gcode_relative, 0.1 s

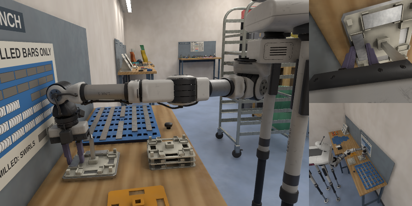R 837 320 29, -8 -2 -100, -97 -24 8, 28. Base. Camera 462 926 377, 17 -95 -24, -99 -17 -3

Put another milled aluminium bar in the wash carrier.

G91 G1 X0.0 Y0.0 Z0.0 A0.0 B0.0 C0.0 S39.2
